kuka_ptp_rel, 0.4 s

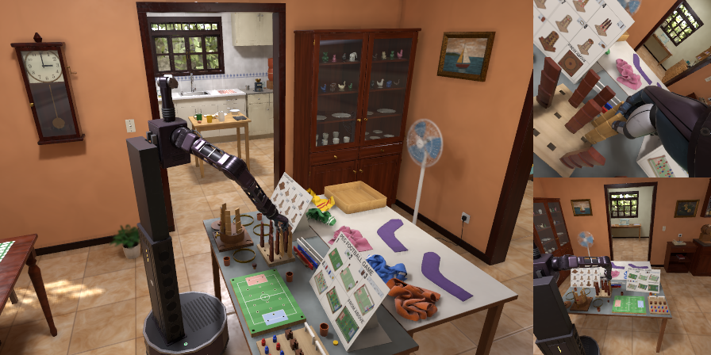R joints 57 74 -114 79 -17 -10 119, 402 -464 189, 0 0 -100, 99 -14 0, 3, tips 15 34 104, 18 51 104, 4 49 102, -9 34 56, -18 33 50. Torso joints 926. Base. Camera -534 -1723 1127, 52 77 -38, 82 -57 -2

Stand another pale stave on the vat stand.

PTP_REL {A1 18.44, A2 5.15, A3 -13.86, A4 3.11, A5 0.17, A6 12.21, A7 -10.10}
GRIP(0.0)
